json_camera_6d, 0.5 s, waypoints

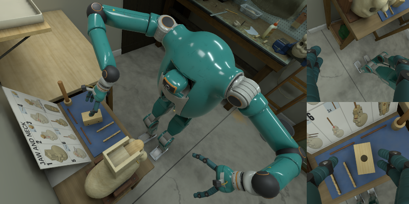R -317 22 806, -59 60 54, -29 -79 54, 72, tips 0 -46 146, 12 44 146, -12 44 147. L 178 297 650, -69 19 70, -1 -97 26, 126, tips 0 75 145, 12 -74 147, -12 -74 147. Base. Camera 1620, 20 -56 -80
{"right": {"position": [-0.317, 0.022, 0.806], "rotation": [-0.753, -0.161, -0.638, -0.294, -0.785, 0.545], "gripper": 0.072, "thumb": [0.000, -0.046, 0.146], "index": [0.012, 0.044, 0.146], "middle": [-0.012, 0.044, 0.147]}, "left": {"position": [0.178, 0.297, 0.650], "rotation": [-0.722, -0.169, -0.671, -0.012, -0.967, 0.256], "gripper": 0.126, "thumb": [0.000, 0.075, 0.145], "index": [0.012, -0.074, 0.147], "middle": [-0.012, -0.074, 0.147]}, "base": [0.000, 0.000, 0.000]}

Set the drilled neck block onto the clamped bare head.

{"right": {"position": [-0.343, 0.050, 0.865], "rotation": [-0.710, -0.075, -0.701, -0.372, -0.804, 0.463], "gripper": 0.072, "thumb": [0.000, -0.046, 0.146], "index": [0.012, 0.044, 0.146], "middle": [-0.012, 0.043, 0.146]}, "left": {"position": [0.178, 0.297, 0.650], "rotation": [-0.722, -0.169, -0.671, -0.012, -0.967, 0.256], "gripper": 0.126, "thumb": [0.000, 0.075, 0.145], "index": [0.012, -0.074, 0.147], "middle": [-0.012, -0.074, 0.147]}, "base": [0.000, 0.000, 0.000]}
